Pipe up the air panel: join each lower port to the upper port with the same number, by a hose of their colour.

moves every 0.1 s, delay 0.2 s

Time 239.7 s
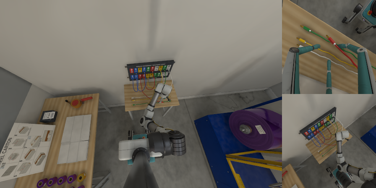C564 R560769362499599511401500489072t500457700i537521700m464521700e512734288

hold
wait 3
R498499496499501497500t500506500i495497500m505497500
R496499494499502495500t500511500i490494500m510494500e502505491
R495499493498504492500t500512500i489494500m511494500e504508487
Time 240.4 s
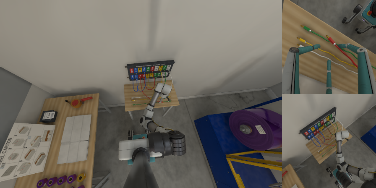C564 R560769362499599510401500489072t500458700i537521700m464521700e511734288

R495498494498505490500t500512500i489494500m511494500e505509487
R495499495498506488500t500513500i489494500m511494500e507510488
R495499496498507487500t500511500i489494500m505497500e509510488
R495499496497507487500t500512496i485491495m515491495e508508490
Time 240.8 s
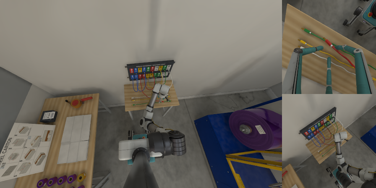C564 R559769360507599508401507493044t500472700i525514700m476514700e512736285

R495499496497508487500t500502500i498499500m503498500
R495500496497507486500t500506499i493496498m507496498
R494500496497507486500t500518494i478488491m520489491
R494500496498507487500t500497501i502502501m497502501
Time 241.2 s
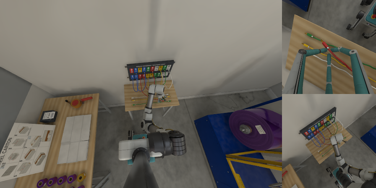C564 R559769359522598504402522500014t500486698i512506698m489506697e514739281

R495500497498507488500t500490503i510505503
R495500497498506490500t500489504i512506504m488506505
R496500497498505491500t500497501m496502502
Rt500501500i500499500m499500500
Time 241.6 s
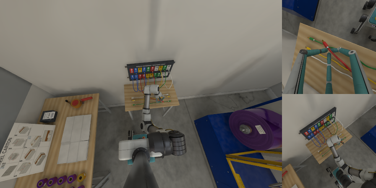C564 R558769358536593499407536507015t500485699i512507699m489507698e513739279

Ri497498499
hold
R499499499
hold
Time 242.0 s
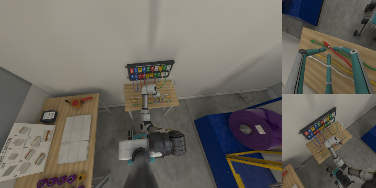C564 R558769357543590495411544510022t500483700i516509700m485508700e512739279

hold
R506502503500498507500t500495500i504503500m496503500
R514505507500496515500t500489500i509505500m491506500
R522508512500495522500t500487500i511506500m489507500
R525509514500494524500i508504500
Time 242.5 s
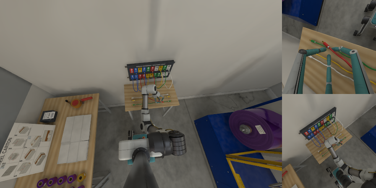C564 R558769357542591495410542510024t500482700i516509700m484509699e513739279

R527510514501494523500e520492531
R529510513501494521500e520490532
R531509512501496516500e521491529
R532508511501497512500e525493525
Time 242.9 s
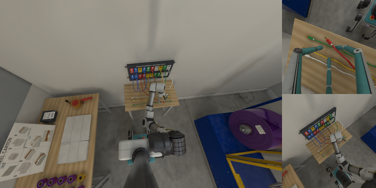C564 R565773361518598497402519504050t500469700i527515700m473516699e518738287

R532506509500498507500
R533505507500499504500
R533502506
R533501505501500501500
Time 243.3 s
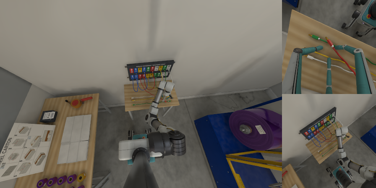C564 R574777365502600498400502500050t500469700i527516700m473516699e525735296

R533499504
R530499504
R521498502
hold
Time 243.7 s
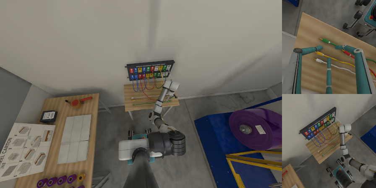C564 R585778367500600498400500499050t500469700i527516700m473516699e534734299

hold
hold
R499499499
hold
